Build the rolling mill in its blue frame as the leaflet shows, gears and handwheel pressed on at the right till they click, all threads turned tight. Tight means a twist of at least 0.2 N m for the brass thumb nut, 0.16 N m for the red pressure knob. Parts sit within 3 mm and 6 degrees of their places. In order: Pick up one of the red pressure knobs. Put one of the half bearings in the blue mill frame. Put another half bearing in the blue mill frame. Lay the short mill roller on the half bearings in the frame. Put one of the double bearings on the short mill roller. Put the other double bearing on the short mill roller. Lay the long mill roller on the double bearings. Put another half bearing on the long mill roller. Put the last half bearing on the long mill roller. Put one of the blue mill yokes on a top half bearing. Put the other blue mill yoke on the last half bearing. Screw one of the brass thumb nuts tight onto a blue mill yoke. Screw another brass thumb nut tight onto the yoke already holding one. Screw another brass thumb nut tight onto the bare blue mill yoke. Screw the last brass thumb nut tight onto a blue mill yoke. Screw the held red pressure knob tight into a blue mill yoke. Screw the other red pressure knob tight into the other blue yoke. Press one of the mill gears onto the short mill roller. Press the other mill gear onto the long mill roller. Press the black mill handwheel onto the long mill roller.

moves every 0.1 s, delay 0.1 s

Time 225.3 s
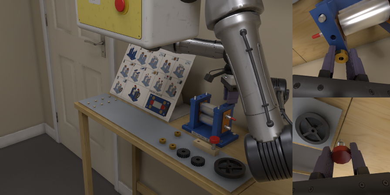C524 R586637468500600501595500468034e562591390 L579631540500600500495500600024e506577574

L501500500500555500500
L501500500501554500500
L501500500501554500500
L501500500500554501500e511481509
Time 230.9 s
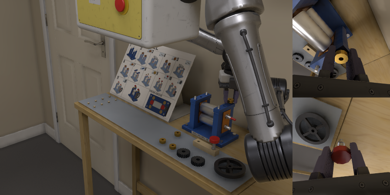C524 R586636468500600501595500468034e562591390 L579631540500600501599500489024e514561583

L501500498500479500500
L501500498500460500500
L501500498500450499500e493512495
L500500499500447499500
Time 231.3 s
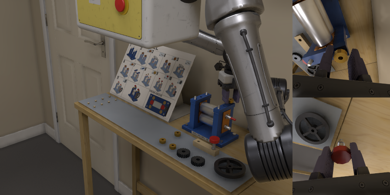C524 R587636468500600501595500468034e562591390 L579631539500600501593500536033e512565581

L500500500500447500500
L499501500500448500500
L500500500500448499500
L500500500500448499500e492514492
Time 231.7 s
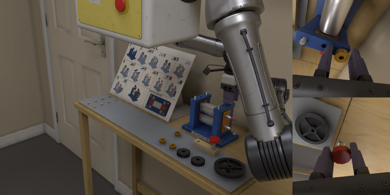C524 R587636468500600501595500468034e562591390 L579631539500600501550499587033e509570579

L500500500500448500500
L500500500500448500500
L500501500500448500500
L500501500500448500500
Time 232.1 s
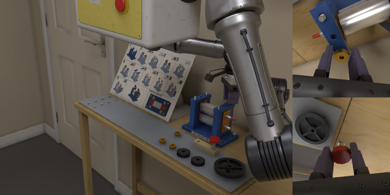C524 R586636468500600501595500468034e562591390 L579631539500600501467499594033e505578573

L500500500500448499500e493514487
L500500500500448499500
L500500500500449500500
L500500499500448500500
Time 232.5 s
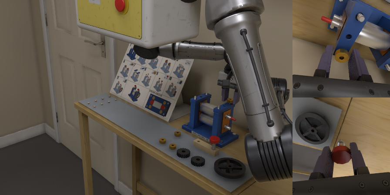C524 R587636468500600501595500468034e562591390 L579631540500600500415500553033e503583568

L500500499500448500500
L500500500500448499500e495513480
L500501501501448500500
L500500500501452500482
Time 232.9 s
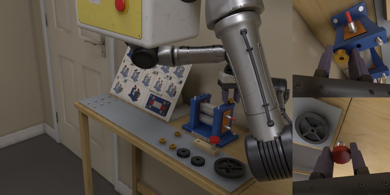C524 R586636468500600501595500468034e562591390 L579631540500600500404500470033e500590557

L500500499500470500500
L500500500500493499500
L500500501501521500500
L500500500500543500500e504489523
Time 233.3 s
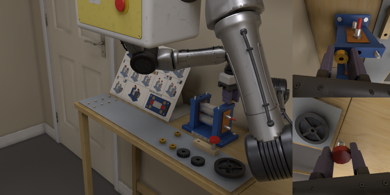C524 R587636468500600501595500468034e562591390 L579631539500600500413500451025e499592553

L501500501500553500500
L501500501500555500500
L501500501500556500500
L501500501500556500500e508482522
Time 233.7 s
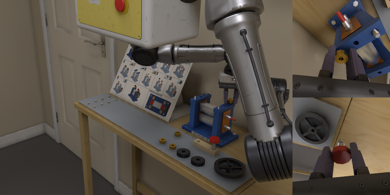C524 R586636468500600501595500468034e562591390 L579631539500600500403500524024e501587563

L501500501500556500500
L501500500500556500500
L502500500501556500500
L502500500501555500500
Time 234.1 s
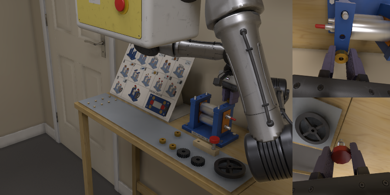C524 R586637468500600501595500468034e562591390 L579631539500600500451500587024e503580571

L502500500501555500500e511481515
L502500500501556500500
L502500500500556500500
L502500499500556500500
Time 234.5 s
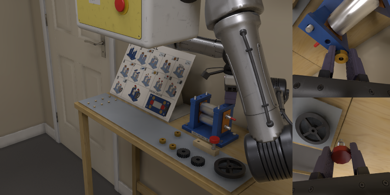C524 R586637468500600501595500468034e562591390 L579631540500600500529500596024e507573577

L502500499501556500500
L502500499500556500500
L501500499500556500500
L501500499500556500500e511482506
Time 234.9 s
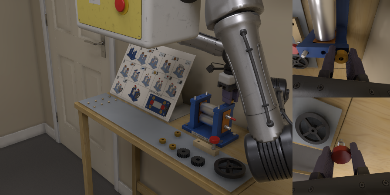C524 R586636468500600501595500468034e562591390 L579631540500600500589500545024e511566581

L501500499500556500500
L501500499500551500500
L501500499500532500500
L501500499500512500500
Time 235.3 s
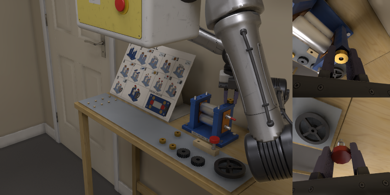C524 R586636468500600501595500468034e562591390 L579631540500600500596500472024e515560583

hold
hold
L500500499500500500510
L500500499500497500509
L500500499500478500500
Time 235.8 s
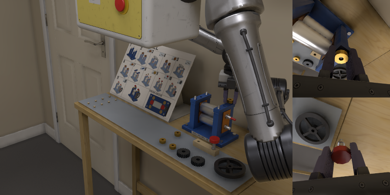C524 R586636468500600501595500468034e562591390 L579631540500600500594500467024e515559583

L500500499500457500500
L500500500500446500500
L500500500500445500500e493513495
L500500500500445500500
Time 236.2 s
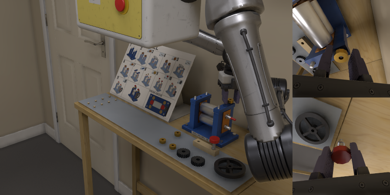C524 R586636468500600501595500468034e562591390 L579631539500600500598500518033e513563582

L500500501500445500500
L500501500500445500500
L500501500500445500500
L500500500500445500500
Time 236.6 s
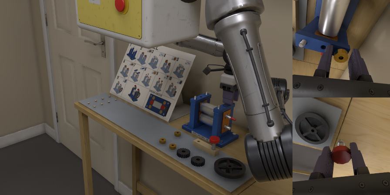C524 R586636468500600501595500468034e562591390 L579631539500600500546500589033e508572578

L500500500501445500500e493514490
L500500500501445500500
L500500500500445499500
L500500500500445499500
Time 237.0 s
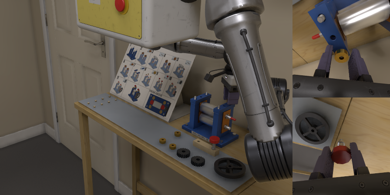C524 R587636468500600501595500468034e562591390 L579631540500600501467499595033e505578573

L500500500500445500500
L501500499500445500500e494515484
L500500499500445499500
L500500500501446499500
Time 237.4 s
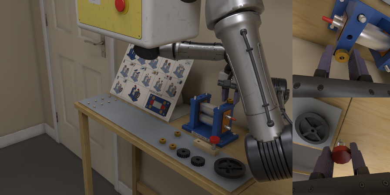C524 R587636468500600501595500468034e562591390 L579631539500600500414500550033e502584567

L500501500500446500500
L500501500500445500500e495513477
L500500500500449500482
L500500500500467500500
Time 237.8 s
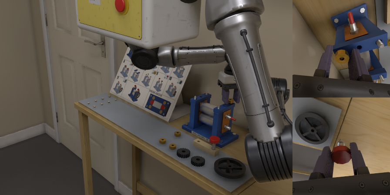C524 R587636468500600501595500468034e562591390 L579631539500600500404500473033e500590558

L500500500500491500500
L500500501501521500500
L500500501501543500500e504489522
L501500501500553500500
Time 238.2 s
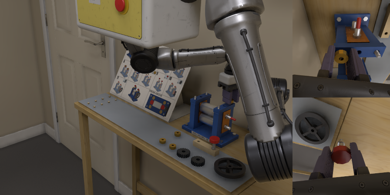C524 R586636468500600501595500468034e562591390 L579631539500600501406500465025e500590558

L501500501500556500500
L501500501500556500500
L501500501500556500500e508482523
L501500501500556500500
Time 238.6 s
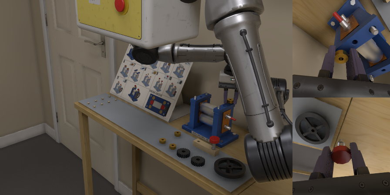C524 R586636468500600501595500468034e562592390 L579631539500600500409500543024e502584567

L502500501500557500500
L502500501500556500500
L502500500501556500500
L502500500501556500500e510480514
